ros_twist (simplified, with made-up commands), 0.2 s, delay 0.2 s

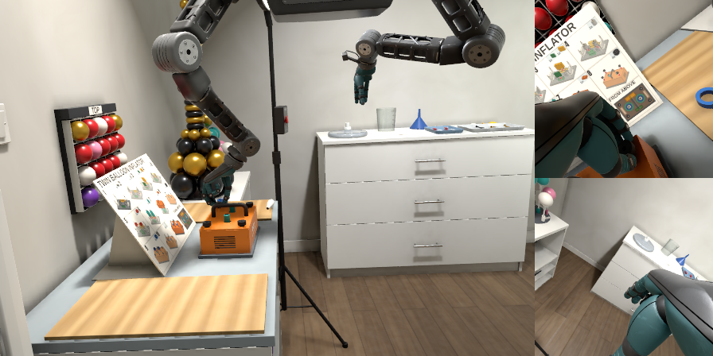R 370 -140 394, 0 0 -100, 100 -1 0, 96, tips 15 -12 123, 21 106 124, 4 106 125, -13 107 122. L 72 363 107, -1 0 -100, 0 -100 0, 16, tips 15 -29 124, 23 -60 125, 6 -62 125, -10 -43 56. Base. Camera -1239 100 476, 97 7 -22, 6 -100 -6

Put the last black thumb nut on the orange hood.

right_twist: {linear: {x: 0.000, y: 0.000, z: 0.000}, angular: {x: 0.00, y: 0.00, z: 0.00}}
right_gripper: {position: 0.096}
right_thumb: {thumb_x: 0.000, thumb_y: 0.000, thumb_z: 0.000}
right_index: {index_x: 0.000, index_y: 0.000, index_z: 0.000}
right_middle: {middle_x: 0.000, middle_y: 0.000, middle_z: 0.000}
right_ring: {ring_x: 0.000, ring_y: 0.000, ring_z: 0.000}
left_twist: {linear: {x: 0.002, y: -0.004, z: 0.000}, angular: {x: -0.01, y: 0.00, z: -2.13}}
left_gripper: {position: 0.002}
left_thumb: {thumb_x: 0.000, thumb_y: 0.000, thumb_z: 0.000}
left_index: {index_x: 0.000, index_y: 0.000, index_z: 0.000}
left_middle: {middle_x: 0.000, middle_y: 0.000, middle_z: 0.000}
left_ring: {ring_x: 0.000, ring_y: 0.000, ring_z: 0.000}
cmd_vel: {linear: {x: 0.000, y: 0.000}, angular: {z: 0.00}}
